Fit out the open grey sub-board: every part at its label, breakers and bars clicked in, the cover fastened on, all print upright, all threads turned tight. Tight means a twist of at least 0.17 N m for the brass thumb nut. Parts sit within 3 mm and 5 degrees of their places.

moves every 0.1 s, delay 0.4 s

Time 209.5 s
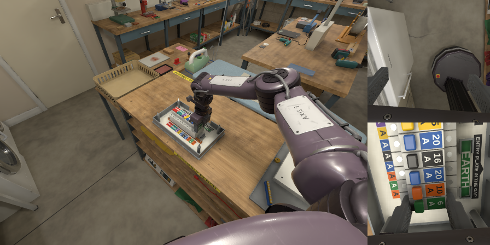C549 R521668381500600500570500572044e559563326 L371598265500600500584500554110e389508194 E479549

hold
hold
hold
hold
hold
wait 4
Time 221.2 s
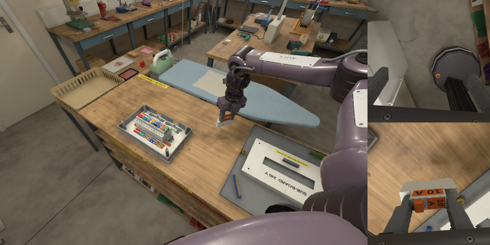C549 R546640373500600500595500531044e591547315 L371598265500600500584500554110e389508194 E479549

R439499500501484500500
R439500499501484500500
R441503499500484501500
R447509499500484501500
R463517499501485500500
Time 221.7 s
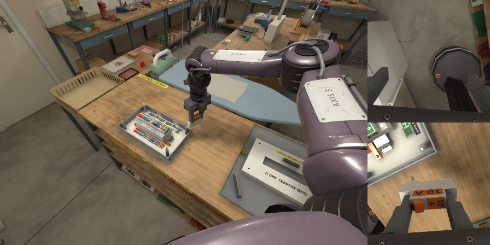C549 R508640373500600500579500562044e560547326 L372598265500600500584500554110e389508193 E479549

R480525499501488500500
R494533499500494501500
R502537499
R503530499
R502520499
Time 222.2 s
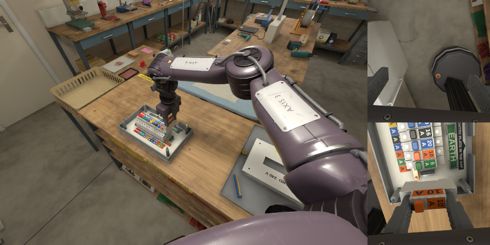C549 R484646373501600500560500580044e538551326 L372598265500600500584500554110e390508193 E479549

R501509499
hold
hold
hold
hold
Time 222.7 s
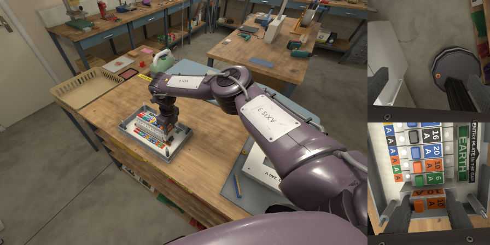C549 R483662373500600499557501582044e531561324 L372598265500600500584500554110e389508193 E479549

hold
R503499498
R504500499
hold
R503499499
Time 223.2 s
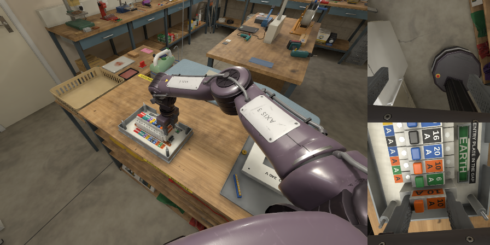C549 R483662373500600500557500582044e531561324 L372598265500600500584500554110e390508193 E479549

hold
hold
R499499500 Le497496505
R497501502501499500500
R497505501
R501509499
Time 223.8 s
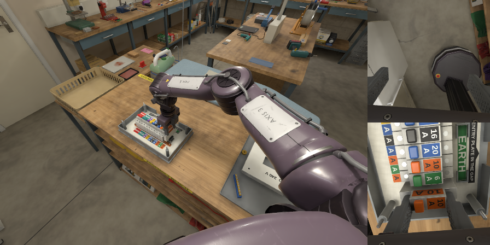C549 R483662373500600500557500582044e531561324 L372598265500600500584500554110e390508193 E479549

R502508499
R502506499
R501503498
R500501496
R500500496
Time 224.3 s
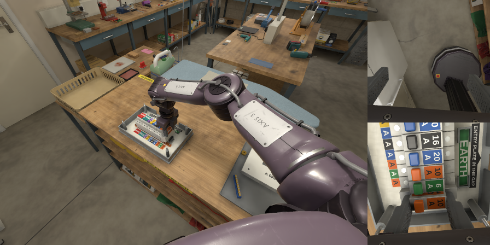C549 R482666374500600500556500583044e527565322 L372600265500600500584500554110e389509194 E479549

R501500497
R502501498
R502502499
R502502499
hold
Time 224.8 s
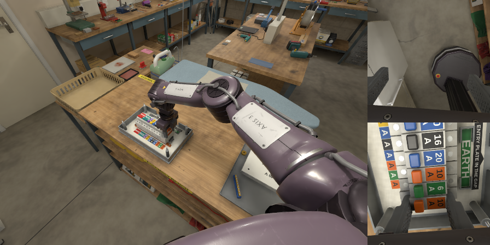C549 R482668374500600501557499582044e526566322 L372600265500600500584500554110e389509194 E479549

hold
R502505499
R502510499
R502513498
R502515499
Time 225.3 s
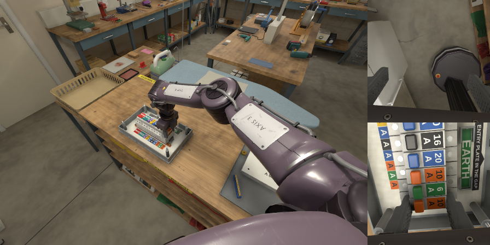C549 R482669374500600500556500583044e526567321 L372600265500600500584500554110e389509194 E479549

R501515499
R501514498
R501508498
R501502498
R501499498
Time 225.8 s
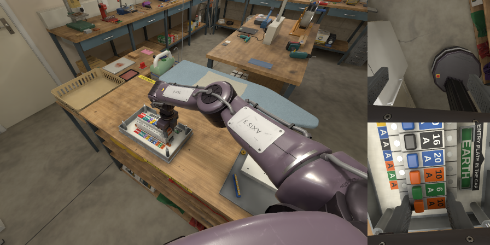C549 R481669376500600500557500582044e523569322 L372600266500600500584500554110e389509196 E479549

R501497498
R501496498
hold
hold
hold
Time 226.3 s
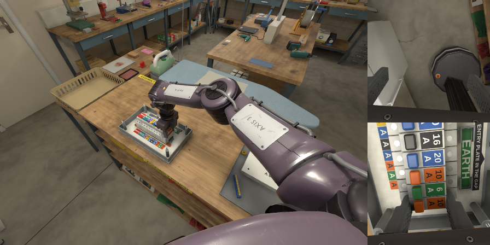C549 R482669374500600500557500582044e525567321 L372599265500600500584500554110e389509194 E479549

R501496498500500500510
hold
hold
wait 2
R503500498
hold
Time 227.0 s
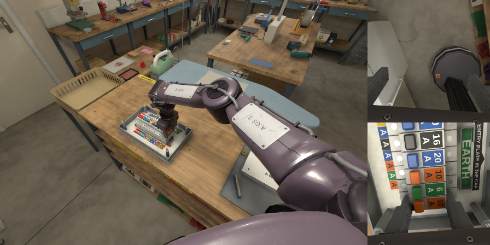C549 R482669374500600500557500582044e526567321 L372599265500600500584500554110e389509193 E479549

hold
hold
hold
hold
hold
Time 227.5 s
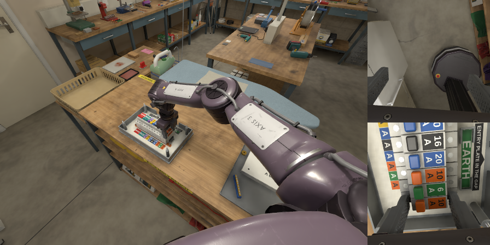C549 R482668374500600500557500582054e526567321 L372600265500600500584500554110e389509194 E479549

R502489498
R502479498
R503475498
R503477498
R502486498
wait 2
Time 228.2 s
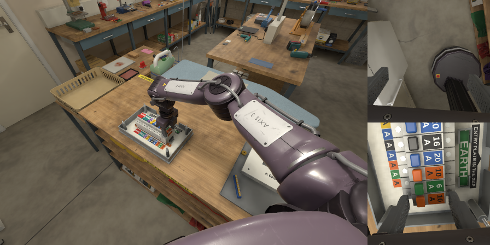C549 R482664374500600500557500582054e528564323 L372600265500600500584500554110e389509193 E479549

hold
R502499499
hold
B499500495
B497503483
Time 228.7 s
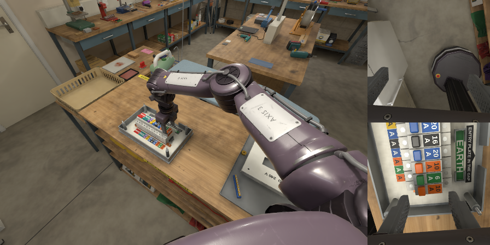C549 R482658374500600500557500582054e530560324 L372600265500600500584500554110e389509194 E479549

B494507467
B491510452
B489512441
B488513436
B488513437
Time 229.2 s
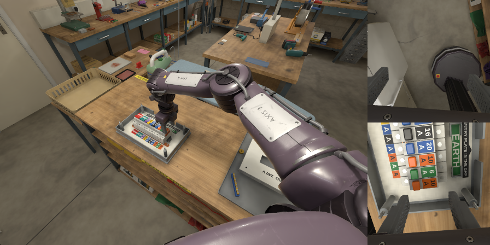C549 R482658374500600500557500582054e529560324 L372600265500600500584500554110e390509192 E479549

B489512442
B491510451
B494507465
B497504482
hold
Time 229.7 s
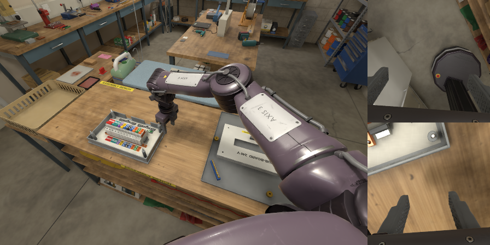C549 R482658374500600500557500582054e528560325 L372599265500600500584500554110e390509192 E479549

hold
hold
hold
hold
hold
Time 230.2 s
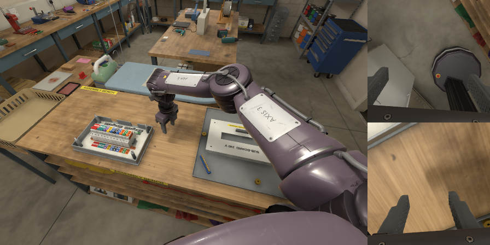C549 R482658374500600500557500582054e530560324 L372600265500600500584500554110e389509194 E479549

hold
R503498497500501500482
R512491492500506500500
R523483485500511500500
R537484475500513500500
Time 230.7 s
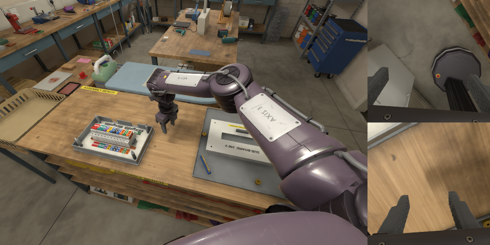C549 R482658374500600500557500582054e530560324 L372600265500600500584500554110e389509194 E479549

R546490468500513500500
R551495464500514501500
R551500462499514500500
R550506462499513500500
R547512465499513500500
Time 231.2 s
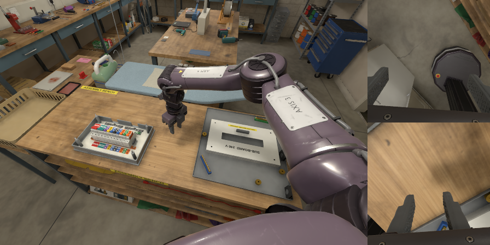C549 R494652366500600501569499572036e547555327 L372600265500600500584500554110e390509193 E479549

R538520472499514500500
R527526481499514500500e519510491
R515525489499513500500e505509497
R506519495500513500500
R502510498500508500500
